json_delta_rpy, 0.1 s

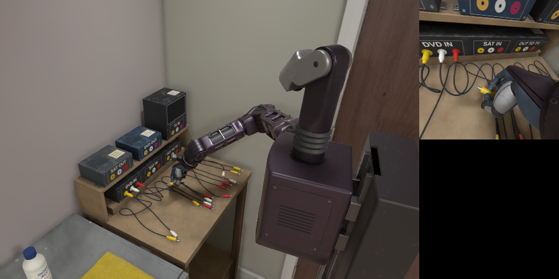R 501 -269 860, 9 45 -89, 69 -68 -27, 1, tips 15 29 90, 15 47 91, 6 38 53, -8 36 47, -18 35 43. Base. Camera 56 538 1619, 30 -80 -51, -93 -37 3

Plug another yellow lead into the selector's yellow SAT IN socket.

{"arm": {"position": {"x": 11.9, "y": -3.6, "z": 0.1}, "rotation": {"roll": 0.4, "pitch": 0.1, "yaw": -10.1}, "grip": 0.00}}
